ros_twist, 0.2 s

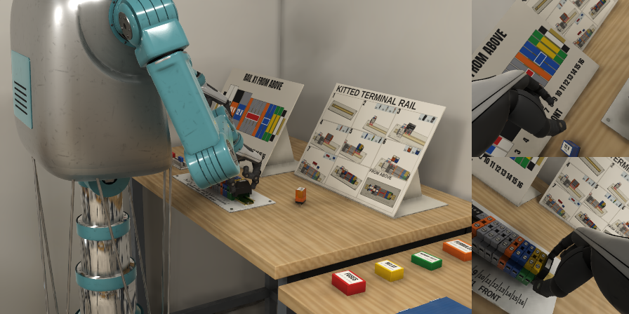R 371 -37 865, -1 17 -98, 100 1 -1, 30, tips 15 15 124, 15 76 125, 6 44 63. L 469 296 947, 0 0 -100, -95 30 1, 22, tips 15 -21 125, 16 -72 125, 6 -44 74. Base. Camera -446 -1428 1402, 48 84 -27, 87 -50 0

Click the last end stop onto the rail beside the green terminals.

right_twist: {linear: {x: 0.002, y: 0.005, z: -0.035}, angular: {x: 0.00, y: 0.00, z: 0.00}}
right_gripper: {position: 0.015}
right_thumb: {thumb_x: 0.000, thumb_y: 0.000, thumb_z: 0.000}
right_index: {index_x: 0.000, index_y: 0.000, index_z: 0.000}
right_middle: {middle_x: 0.000, middle_y: 0.000, middle_z: 0.000}
left_twist: {linear: {x: 0.000, y: 0.000, z: 0.000}, angular: {x: 0.00, y: 0.00, z: 0.00}}
left_gripper: {position: 0.022}
left_thumb: {thumb_x: 0.000, thumb_y: 0.000, thumb_z: 0.000}
left_index: {index_x: 0.000, index_y: 0.000, index_z: 0.000}
left_middle: {middle_x: 0.000, middle_y: 0.000, middle_z: 0.000}
cmd_vel: {linear: {x: 0.000, y: 0.000}, angular: {z: 0.00}}
